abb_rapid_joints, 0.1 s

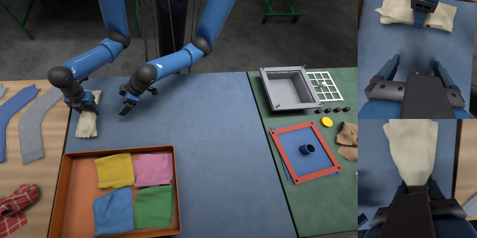R joints 25 1 110 3 -105 -30, 424 -359 14, 11 1 -99, 11 -99 0, 50. L joints -45 11 98 19 -81 -41, 397 -204 55, 9 -55 -83, -100 -6 -7, 91. Torso joints 657. Base. Camera 738 10 704, -39 5 -92, 0 100 6
T_ROB_R: MoveAbsJ [24.6,0.8,109.9,3.3,-105.5,-29.7], vmax, fine, tool0;
T_ROB_R: g_MoveTo 49.7;
T_ROB_L: MoveAbsJ [-45.0,11.2,97.7,19.2,-80.7,-41.2], vmax, fine, tool0;
T_ROB_L: g_MoveTo 91.4;
Set_torso [656.7];
Set_base [0.0,0.0,0.0];

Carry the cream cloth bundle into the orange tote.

T_ROB_R: MoveAbsJ [24.6,0.8,109.8,3.3,-105.4,-29.8], vmax, fine, tool0;
T_ROB_R: g_MoveTo 46.6;
T_ROB_L: MoveAbsJ [-45.0,11.3,97.6,19.2,-80.7,-41.2], vmax, fine, tool0;
